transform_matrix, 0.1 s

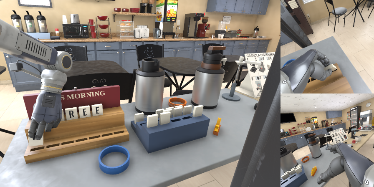R 298 -304 1050, 53 62 -58, 85 -45 28, 96, tips 15 -12 123, 21 106 124, 4 106 125, -13 107 122, -28 104 102. L 232 494 852, 1 42 -91, 85 48 23, 8, tips 16 -33 124, 24 -56 125, 7 -56 126, -10 -43 56, -22 -41 51. Base. Camera -141 107 1173, 91 14 -39, 16 -99 2
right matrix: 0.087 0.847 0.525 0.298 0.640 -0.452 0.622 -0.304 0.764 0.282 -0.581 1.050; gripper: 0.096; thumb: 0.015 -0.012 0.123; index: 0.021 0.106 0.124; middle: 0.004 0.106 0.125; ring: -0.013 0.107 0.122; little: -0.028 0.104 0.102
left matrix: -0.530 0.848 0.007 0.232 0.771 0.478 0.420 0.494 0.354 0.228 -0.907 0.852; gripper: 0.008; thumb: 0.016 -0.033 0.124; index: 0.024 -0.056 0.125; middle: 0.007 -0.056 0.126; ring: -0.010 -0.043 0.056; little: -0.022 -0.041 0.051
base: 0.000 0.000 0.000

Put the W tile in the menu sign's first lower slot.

right matrix: 0.087 0.846 0.525 0.298 0.639 -0.452 0.622 -0.304 0.764 0.282 -0.580 1.049
left matrix: -0.514 0.857 0.018 0.233 0.781 0.460 0.422 0.497 0.354 0.231 -0.906 0.846; gripper: 0.000; thumb: 0.016 -0.044 0.121; index: 0.023 -0.051 0.123; middle: 0.006 -0.050 0.123; ring: -0.010 -0.042 0.056; little: -0.021 -0.041 0.052
